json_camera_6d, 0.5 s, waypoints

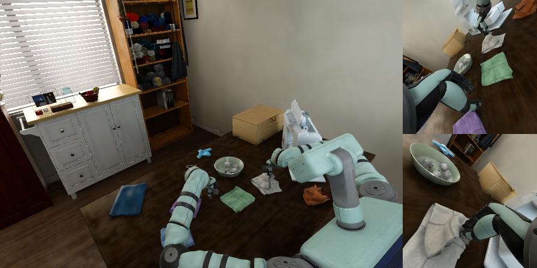R 367 215 1192, 9 87 49, -3 -49 87, 0, tips 12 30 106, 19 42 106, 4 43 107. L 48 271 1004, 10 85 51, -38 51 -77, 23, tips 13 -22 104, 18 -57 105, 3 -57 105. Base. Camera 845, -8 -88 -47
{"right": {"position": [0.367, 0.215, 1.192], "rotation": [-0.996, 0.087, 0.019, -0.026, -0.492, 0.870], "gripper": 0.000, "thumb": [0.012, 0.030, 0.106], "index": [0.019, 0.042, 0.106], "middle": [0.004, 0.043, 0.107]}, "left": {"position": [0.048, 0.271, 1.004], "rotation": [0.919, 0.115, -0.377, -0.381, 0.508, -0.773], "gripper": 0.023, "thumb": [0.013, -0.022, 0.104], "index": [0.018, -0.057, 0.105], "middle": [0.003, -0.057, 0.105]}, "base": [0.000, 0.000, 0.000]}

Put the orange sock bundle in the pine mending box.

{"right": {"position": [0.381, 0.248, 1.184], "rotation": [-0.995, 0.052, 0.084, 0.052, -0.455, 0.889], "gripper": 0.000, "thumb": [0.014, 0.048, 0.100], "index": [0.017, 0.033, 0.102], "middle": [0.004, 0.036, 0.104]}, "left": {"position": [0.048, 0.271, 1.004], "rotation": [0.919, 0.116, -0.377, -0.381, 0.508, -0.772], "gripper": 0.023, "thumb": [0.013, -0.021, 0.104], "index": [0.018, -0.057, 0.105], "middle": [0.003, -0.057, 0.106]}, "base": [0.000, 0.000, 0.000]}
